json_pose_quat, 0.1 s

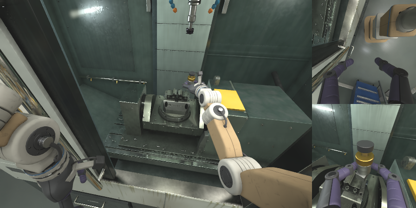R 678 -379 1234, 95 -17 -27, -16 -99 4, 28, tips 0 -22 145, 0 22 146. L 264 130 1232, 0 0 -100, -100 -2 0, 52, tips 0 35 146, 0 -34 147. Base. Head -15 40. Camera 99 -23 1628, 74 -20 -64, -26 -97 0
{"right": {"position": [0.678, -0.379, 1.234], "rotation": [0.065, 0.794, -0.054, 0.603], "gripper": 0.028, "thumb": [0.000, -0.022, 0.145], "index": [0.000, 0.022, 0.146]}, "left": {"position": [0.264, 0.130, 1.232], "rotation": [0.001, -0.712, 0.702, -0.001], "gripper": 0.052, "thumb": [0.000, 0.035, 0.146], "index": [0.000, -0.034, 0.147]}, "base": [0.000, 0.000, 0.000], "head": [-0.262, 0.696]}

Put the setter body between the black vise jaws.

{"right": {"position": [0.697, -0.345, 1.224], "rotation": [0.019, 0.791, 0.015, 0.612], "gripper": 0.013, "thumb": [0.000, 0.008, 0.130], "index": [0.000, -0.022, 0.120]}, "left": {"index": [0.000, -0.035, 0.147]}}
